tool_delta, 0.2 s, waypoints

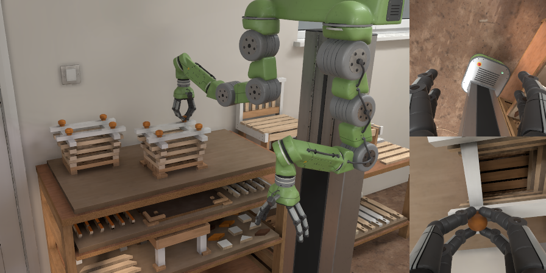R -93 547 1856, 0 100 0, -91 0 -42, 3, tips 19 -9 145, 18 10 145, -18 10 145, -18 -10 145. L 242 681 1115, 0 100 0, -77 0 63, 126, tips 18 74 147, 18 -74 147, -18 -74 147, -18 74 147. Base. Camera 770, 0 33 95, 100 -1 0

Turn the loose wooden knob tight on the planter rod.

R500500499500500511497t499509496i500482491m500485493r500518491 L500500500500500501500 B500500500
